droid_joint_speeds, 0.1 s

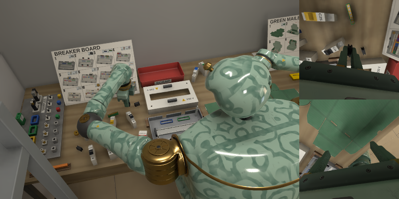R joints 89 73 -77 135 -129 115 -114, 362 -291 952, 0 0 -100, -67 -74 0, 110. L joints 82 41 -73 85 114 -114 -37, 562 255 894, 1 0 -100, 90 -44 1, 11. Torso joints 281. Base. Camera -211 337 1761, 65 -17 -74, -30 -95 -5

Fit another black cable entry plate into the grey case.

[0.00, 0.00, 0.00, 0.00, 0.00, 0.00, 0.00, 0.00, 0.10, 0.02, -0.26, 0.88, 0.17, 0.00, 1.13, 1.00, 0.000, 0.000, 0.000, 0.00]
